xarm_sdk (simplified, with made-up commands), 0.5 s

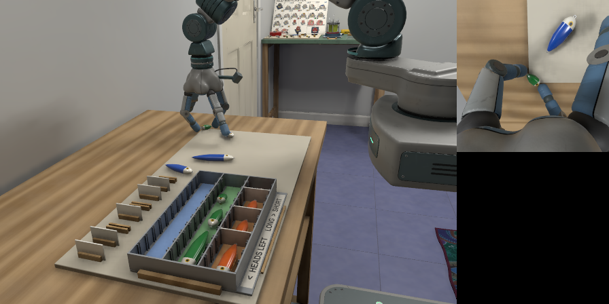R 596 -152 24, 0 0 -100, 72 69 0, 36, tips 0 -27 158, 124 0 138, 0 27 158, -124 0 138. Base. Camera 235 796 370, 28 -88 -39, -96 -29 -4
arm.set_servo_cartesian([596.5, -151.8, 23.9, -179.9, -0.1, 133.8])
arm.set_gripper_position(188)
arm.move_thumb(0.0, -27.1, 157.8)
arm.move_index(123.8, 0.0, 138.1)
arm.move_middle(0.0, 27.4, 157.8)
arm.move_ring(-123.8, 0.0, 138.4)
base.move(0.0, 0.0, 0.0)

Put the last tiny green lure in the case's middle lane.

arm.set_servo_cartesian([596.5, -151.4, 22.3, -179.9, -0.1, 133.8])
arm.set_gripper_position(160)
arm.move_thumb(0.0, -25.1, 156.7)
arm.move_index(120.4, 0.0, 141.5)
arm.move_middle(0.0, 24.4, 156.8)
arm.move_ring(-122.3, 0.0, 139.9)
base.move(0.1, 0.0, 0.0)
